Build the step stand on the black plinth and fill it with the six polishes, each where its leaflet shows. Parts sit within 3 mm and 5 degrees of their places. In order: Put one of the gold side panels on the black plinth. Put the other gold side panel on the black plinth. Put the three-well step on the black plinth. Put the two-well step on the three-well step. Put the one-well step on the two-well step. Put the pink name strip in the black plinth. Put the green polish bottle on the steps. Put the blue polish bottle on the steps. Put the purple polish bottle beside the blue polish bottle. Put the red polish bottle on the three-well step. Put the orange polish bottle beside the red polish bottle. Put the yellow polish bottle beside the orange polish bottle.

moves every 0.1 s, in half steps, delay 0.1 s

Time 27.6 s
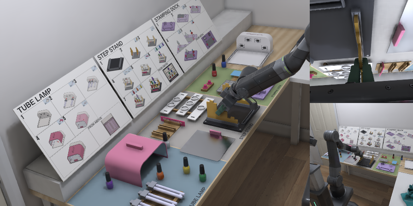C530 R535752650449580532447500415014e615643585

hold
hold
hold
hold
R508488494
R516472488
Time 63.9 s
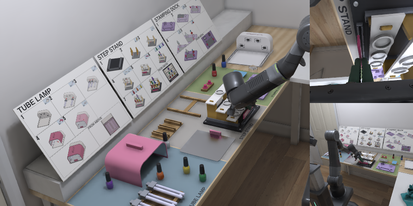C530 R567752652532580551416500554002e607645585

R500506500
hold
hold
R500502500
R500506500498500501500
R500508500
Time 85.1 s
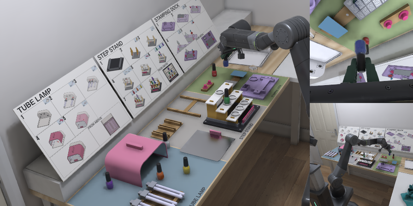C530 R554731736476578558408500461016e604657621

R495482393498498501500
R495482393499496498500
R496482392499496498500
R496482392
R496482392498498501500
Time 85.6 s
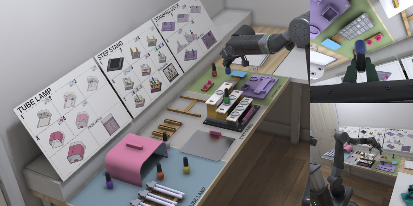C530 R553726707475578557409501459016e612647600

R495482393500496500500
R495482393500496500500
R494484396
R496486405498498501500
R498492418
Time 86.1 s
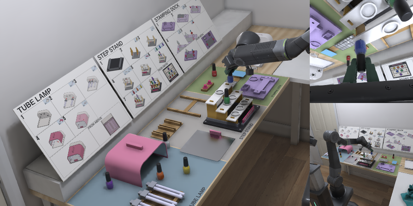C530 R551722679473578557410500456016e624642583

R498514445500498500500
R497538472500498500500
R497546490
R499540496
R500522500
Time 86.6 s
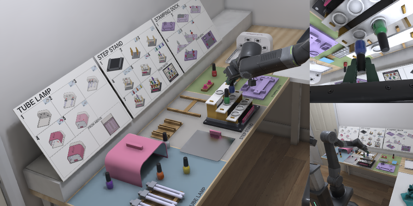C530 R551730671472578556410500456016e625642581

R500506500
hold
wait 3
R501500502
hold
hold
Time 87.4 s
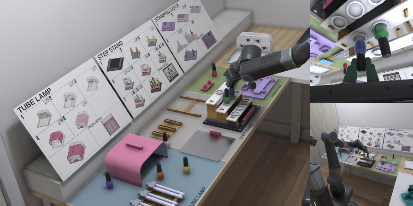C530 R551731672472578556410500455016e624642582

hold
R502502499
R503506500500498500500
R501510502499498498500
R501510502
R502510499
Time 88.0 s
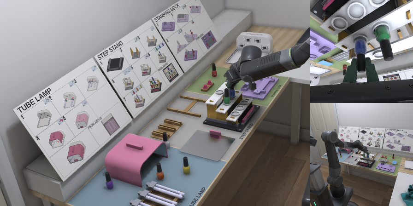C530 R551733672472579555411501455016e623642583

R502510499
R500508500
hold
hold
R502502499500500500510
hold
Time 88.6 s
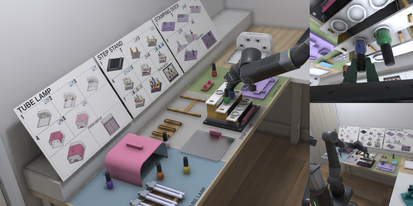C530 R551735672472578556411500455016e622642583

hold
hold
hold
hold
R505486489
R509470481500498500500
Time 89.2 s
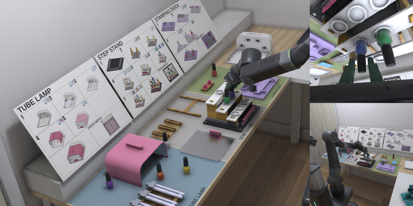C530 R552734671472578555411501455026e623642582

R509448479500496500500
R504438478500494500506
R486452473500490500500
R464476467499486498500
R440496454499484498500
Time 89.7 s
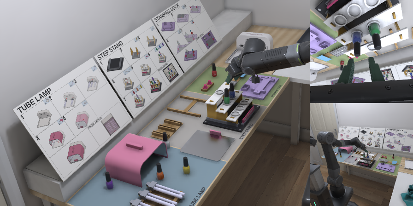C530 R549723664468579553415501448032e631641577

R425504440499482498500
R418508433499480498500
R416510430500478500500
R416510430498478501500
R416510430497478500500
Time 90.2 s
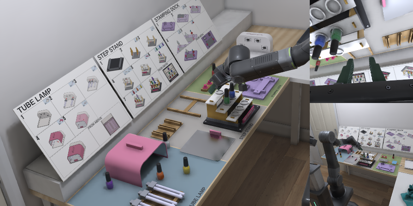C530 R527725647460579546426501433032e624642578

R416510430499478498500
R416510430500478500500
R417510432498480501500
R417508432497480500500
R416508430497478500500
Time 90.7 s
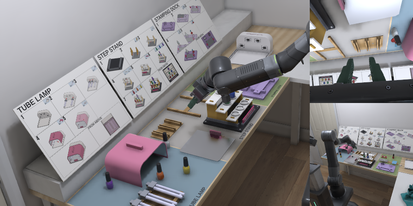C530 R504727628453580537440502420032e611644578

R416510430500478500500
R417510432500478500500
R418508431498478501500
R419508432498478501500
R419508432497480500500
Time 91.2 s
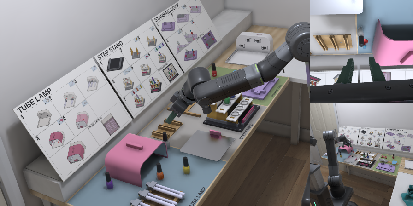C530 R481730609447581526457501410032e595649576

R418508431499480498500
R418508431500478500500
R418508431498478501500
R421508431497480500500
R421508431499480498500
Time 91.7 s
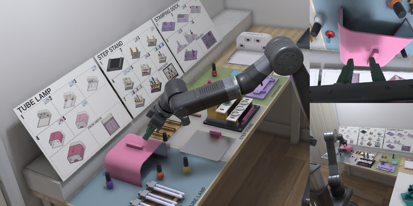C530 R458733590444582515475501403032e578657571

R421506431500478500500
R419506432498478501500
R419508432498478501500
R421508434498480501500
R427506436498482501500
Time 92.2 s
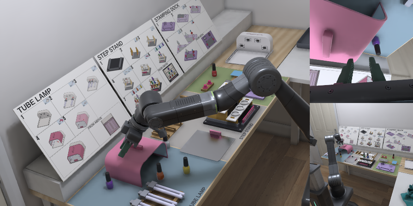C530 R435736571443582503495500400032e560672564

R445510451500484500500
R462514468500488500500
R481520484498492501500
R494526495498494501500
R500518500
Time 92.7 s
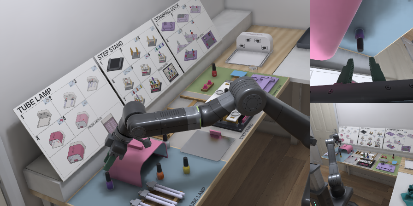C530 R425741563444583497506500400032e551682562

R501506502
hold
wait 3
R504496502
hold
hold
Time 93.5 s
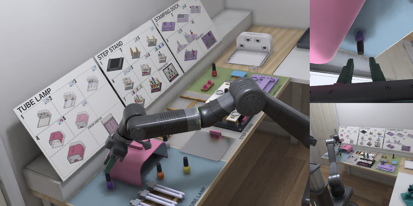C530 R425742563444583497506500400032e551683562

hold
R498508501
R494520499
R490536500
R490544500
R493540500
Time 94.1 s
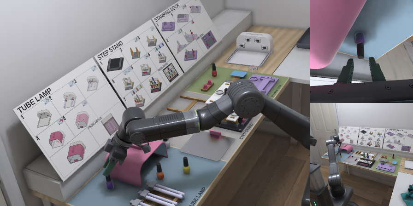C530 R424748563444583497506500400032e548686562

R498528501
R501512502
hold
hold
R503498500500500500468
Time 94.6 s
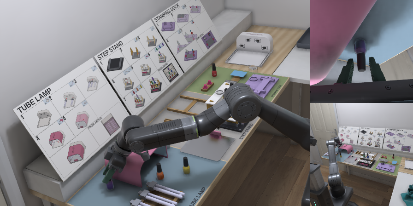C530 R423754563444583497506500400032e547688562

hold
hold
hold
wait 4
R504482499500502500500
R509462496
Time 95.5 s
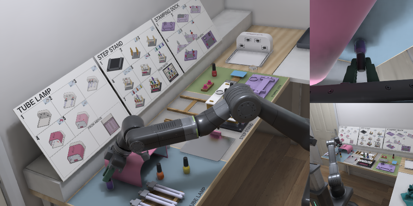C530 R423753563444583497505500400016e547688561

R525438487500504500500
R540420481500506500500
R550410481501508502500
R557414494500510500500
R567430518500510500500
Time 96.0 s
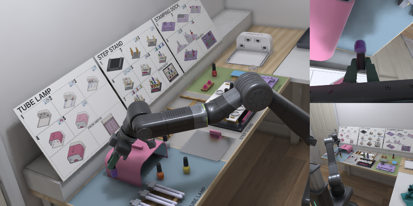C530 R433733559443582501499500400016e558674560

R574450545500512500500
R575470567500512500500
R574484575499510498500
R573490581499510498500
R573492581500510500500
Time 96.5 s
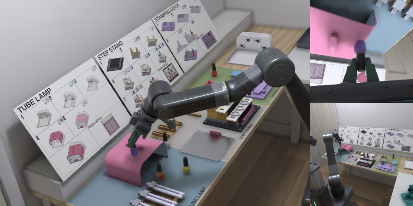C530 R453725576444582506489499401016e576659567

R574492582502510499500
R574492582502510499500
R573490581500510500500
R574492580500512500500
R573490581500512500500
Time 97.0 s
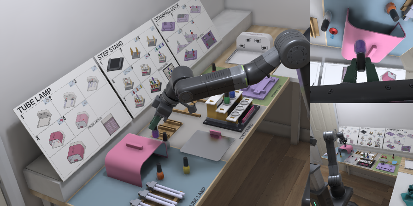C530 R472723598444582511479500402016e592650575

R573492581502510499500
R573492581502510499500
R573490581500512500500
R573490581500510500500
R573492581500510500500
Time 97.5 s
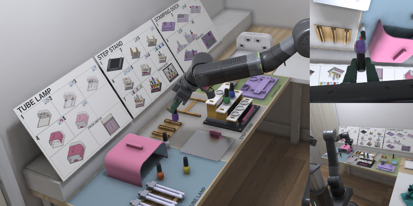C530 R492721620446582517470500405016e606645579

R574492580500512500500
R574492580502512499500
R571492579500510497500
R571492579499510498500
R571492579500510500500
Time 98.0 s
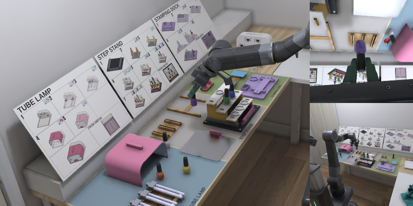C530 R511720642448583521461499408016e616643582

R573492581502510499500
R573492581502512499500
R571492579500512500500
R568492574500510500500
R561494567502508499500
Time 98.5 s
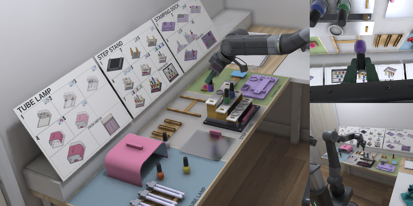C530 R530718664450582526452499412016e621642584

R544504547502508499500
R527518527
R511528512500504500500
R502530503
R500520497
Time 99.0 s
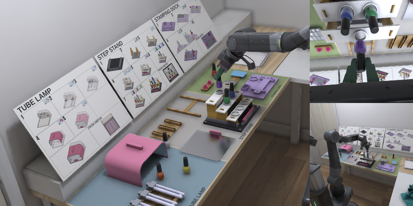C530 R537723672451583529448500414016e620643587

R500506497
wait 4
R500500497
hold
hold
R499498498
hold
hold
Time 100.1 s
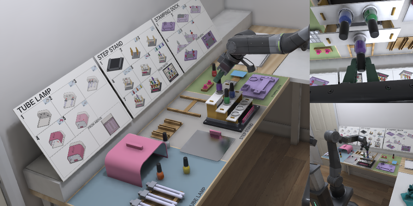C530 R537724671451583529448500414016e620643587

R502500499
R502504499
R500508497503500500500
R500510497
R500510497
R502510499
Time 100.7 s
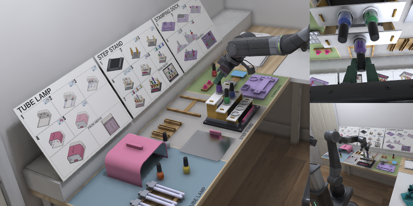C530 R537726671451582530448501414016e620643587

R500506500
hold
R500500497
hold
R502500499
hold
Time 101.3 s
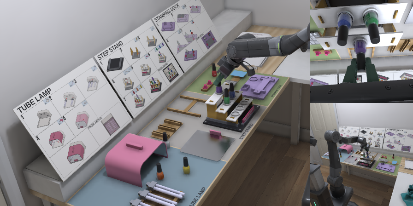C530 R537727671451582530448501414016e619643587

R502500499500500500510
hold
hold
hold
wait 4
R508484494
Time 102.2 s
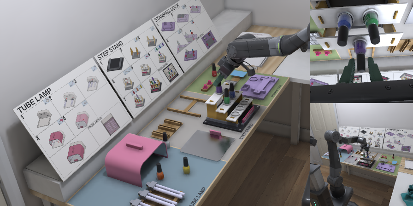C530 R537727671451582530448501414026e619643587

R516468488
R519448489500504500500
R515438497500506500505
R508456519500508500500
R504486544501512502500
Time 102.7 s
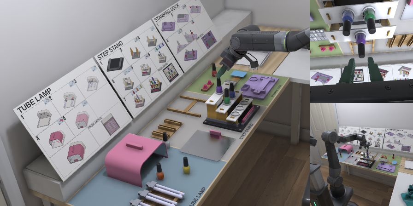C530 R540716671452582532445501416026e624642583

R502512572501514502500
R503524594501516502500
R503530604501518502500
R504530605503518500500
R506530604503518500500
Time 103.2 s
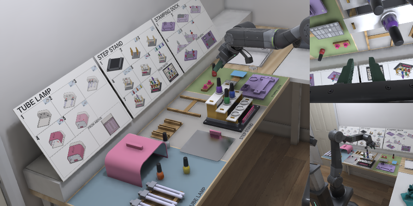C530 R541722696457581539433500426031e613646598

R506532604504520502500
R504532605502520503500
R504530605502518503500
R506528604504518502500
R505528603503518500500
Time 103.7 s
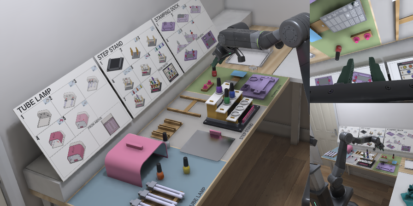C530 R542731725463580548421500439031e603656618

R505530603503518500500
R506530604504520502500
R504526598504518502500
R502526589502516503500
R502522565501512502500
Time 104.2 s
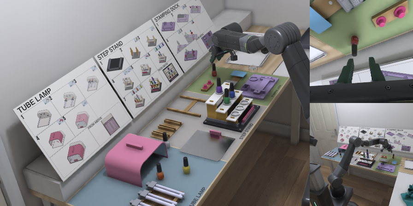C530 R543739753471579554412500452031e594671637

R501518539503506500500
R500508514503502500500
hold
hold
hold
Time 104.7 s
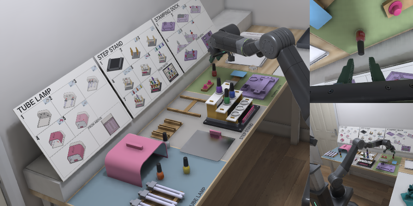C530 R543742758472578555411500455031e593676641

hold
hold
R500496497
hold
R500496497
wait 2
R498508501
R495520506
R494536512
R494544512
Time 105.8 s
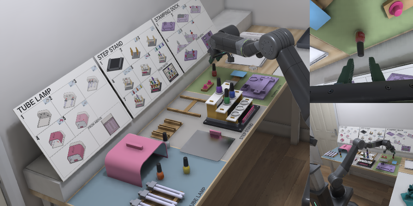C530 R542745759472578555411500455031e592678643

R496540508
R498528504501502502500
R500512500
R500502497500500500500
hold
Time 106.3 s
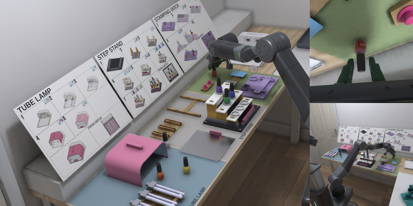C530 R541753761472578556410500456031e590682646

R500498497500500500468
hold
hold
hold
hold
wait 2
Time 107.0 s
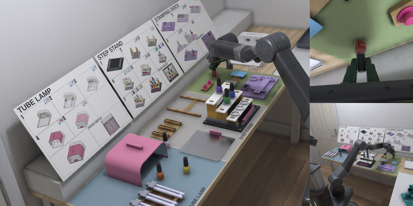C530 R541754761472578556410500456016e590682646

hold
R503482498
R508462494
R522438482
R532424465500498500500
R529428440500496500500
R519444420
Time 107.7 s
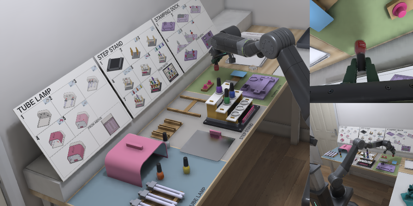C530 R546740756471578555411500455016e596671637

R510456404500498500500
R507462399500498500500
R505466398499496498500
R503468397
R503468394500498500500
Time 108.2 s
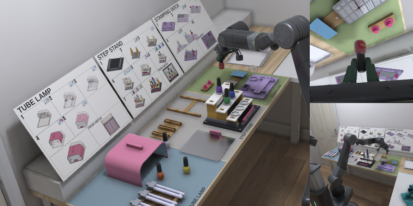C530 R548729730470578555412500452016e604654616

R503466394500496500500
R504466396
R503466397
R503466397500498500500
R504468396498496501500
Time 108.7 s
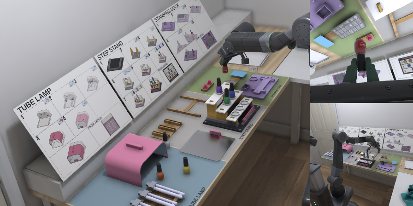C530 R549721702469578555413500451016e615645594

R504468396497496500500
R503466397499496498500
R503466397
R503468397500496500500
R503470397
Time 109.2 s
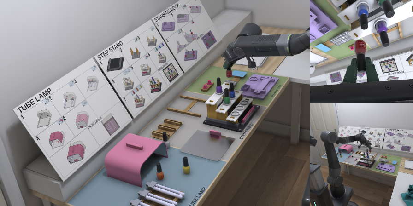C530 R550712674468578553415501448016e631641577

R502478400498496501500
R503502412
R502532430500496500500
R499566457
R498592477
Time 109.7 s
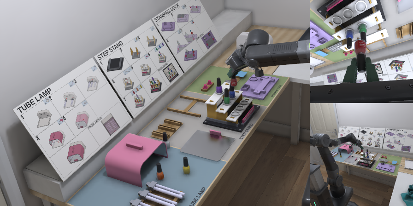C530 R551713651466578553416500445016e642641571

R499600491497496500500
R500594497
R500572500
R499546498
R502522499
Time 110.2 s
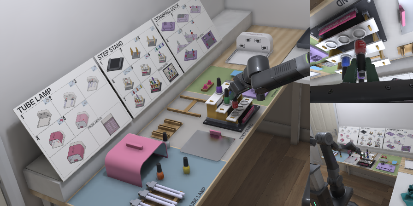C530 R550737649465579551417500444016e633641575

R502506499
hold
hold
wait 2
R501500502
R500500503
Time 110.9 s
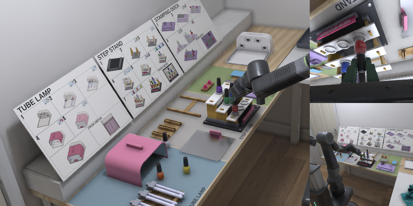C530 R551739649465579551417500444016e632641576

hold
R500500500
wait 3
R501502502501500502500
R503506500
R503510500
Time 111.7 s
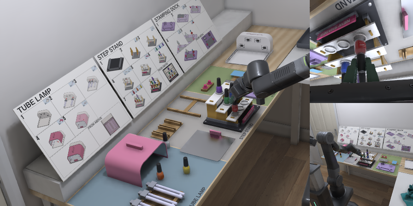C530 R550739650465578551417500444016e632641576

R503510500501500502500
R502510499
R502510499
R500508500
hold
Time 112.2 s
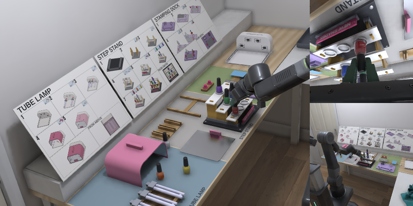C530 R551742650464578552417499444016e630641577

hold
hold
R502500499500500500510
hold
hold
hold
